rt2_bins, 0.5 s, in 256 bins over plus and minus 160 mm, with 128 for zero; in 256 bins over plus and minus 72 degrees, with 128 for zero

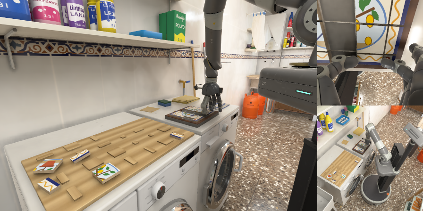R 170 -515 32, -1 -2 -100, -62 -78 2, 46, tips 0 -37 159, 30 95 176, 0 33 159, -30 94 176. Base. Camera 425 402 324, 5 -96 -27, -100 -4 -1

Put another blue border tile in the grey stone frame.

0 132 134 143 128 128 128 167 128 124 132 128 138 122 128 135 132 128 138 122 128 128 128
